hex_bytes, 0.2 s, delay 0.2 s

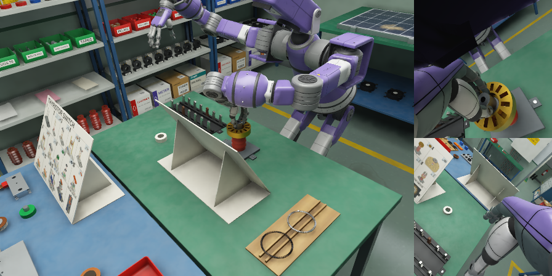R -219 457 1393, 0 100 0, -58 0 -81, 96, tips 15 -12 123, 21 106 124, 4 106 125, -13 107 122. L 71 664 1023, -3 100 2, -71 0 -70, 19, tips 16 -30 125, 24 -65 125, 6 -63 125, -10 -43 56. Base. Camera 794, -4 58 81, 100 7 0

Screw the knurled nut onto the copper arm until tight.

8008008008008008000008008008008008008008008008008008008007FD8007FA8137FDAD7F5C800800800800800800800800800800800800800800800
